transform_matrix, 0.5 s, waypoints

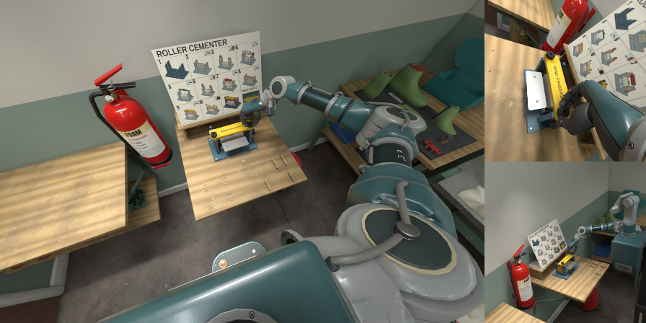R 597 -226 148, 1 0 -100, 59 81 0, 19, tips 12 29 124, 24 62 125, 6 65 125, -10 42 56, -22 42 51. Base. Head -19 59. Camera 117 -27 689, 48 -16 -86, -32 -95 0
matrix: -0.807 0.590 0.010 0.597 0.590 0.807 -0.002 -0.226 -0.009 0.005 -1.000 0.148; gripper: 0.019; thumb: 0.012 0.029 0.124; index: 0.024 0.062 0.125; middle: 0.006 0.065 0.125; ring: -0.010 0.042 0.056; little: -0.022 0.042 0.051
base: 0.000 0.000 0.000
head: -0.328 1.033

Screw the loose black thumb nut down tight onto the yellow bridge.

matrix: -0.722 0.692 0.011 0.598 0.692 0.722 -0.002 -0.226 -0.009 0.006 -1.000 0.150; gripper: 0.004; thumb: 0.021 0.058 0.112; index: 0.021 0.051 0.120; middle: 0.006 0.051 0.118; ring: -0.010 0.043 0.056; little: -0.021 0.042 0.051
